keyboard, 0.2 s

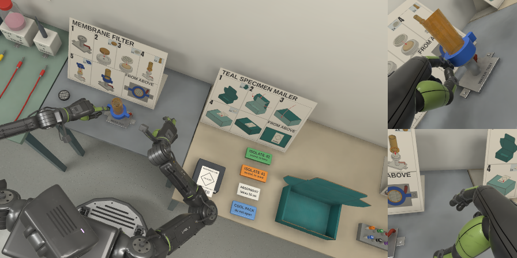R 16 1291 439, -37 86 35, 71 1 70, 80, tips 15 -1 124, 24 95 126, 6 94 125, -10 40 66, -21 39 60. L -252 1395 521, 32 93 20, -78 38 -51, 0, tips 33 -78 94, 28 -107 122, 6 -40 64, -10 -37 59, -22 -37 55. Base. Camera 1453, 12 94 32, 99 -13 0

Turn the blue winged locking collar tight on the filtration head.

R> x1 L> w5
